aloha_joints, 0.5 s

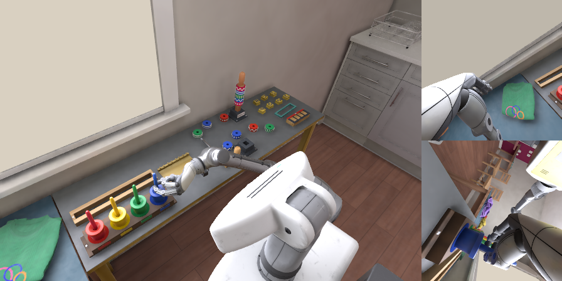R joints 19 46 -22 127 105 -44 -125, 545 -70 110, 70 69 -19, -69 72 5, 11, tips 16 35 135, 26 61 137, 7 62 135, -11 45 64. L joints 39 85 -4 124 81 -93 45, 548 422 338, 0 0 -100, -100 0 0, 104, tips 9 10 133, 25 -112 135, 7 -113 135, -11 -113 131. Torso joints 627. Base. Camera 21 223 895, 49 -53 -69, -71 -70 3
[0.687, 1.475, -0.062, 2.165, 1.416, -1.622, 0.785, 1.00, 0.009, 0.010, 0.133, 0.025, -0.112, 0.135, 0.007, -0.113, 0.135, -0.011, -0.113, 0.131, 0.329, 0.800, -0.390, 2.209, 1.828, -0.761, -2.181, 0.10, 0.016, 0.035, 0.135, 0.026, 0.061, 0.137, 0.007, 0.062, 0.135, -0.011, 0.045, 0.064, 0.627, 0.000, 0.000, 0.000]

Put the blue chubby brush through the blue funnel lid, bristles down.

[0.687, 1.475, -0.061, 2.165, 1.417, -1.623, 0.785, 1.00, 0.009, 0.010, 0.133, 0.025, -0.112, 0.135, 0.007, -0.113, 0.135, -0.011, -0.113, 0.131, 0.328, 0.801, -0.391, 2.210, 1.825, -0.760, -2.179, 0.25, 0.015, 0.028, 0.134, 0.025, 0.072, 0.136, 0.007, 0.071, 0.135, -0.011, 0.044, 0.067, 0.627, 0.000, 0.000, 0.000]
